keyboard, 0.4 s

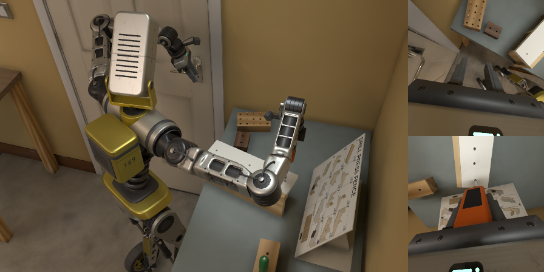R 232 1148 1002, 1 100 1, 31 -1 95, 42. L -98 1129 1411, 43 90 -3, -4 -1 -100, 36. Base. Camera 1445, -4 73 69, 100 5 0

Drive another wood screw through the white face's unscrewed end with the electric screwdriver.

R> f6 x10
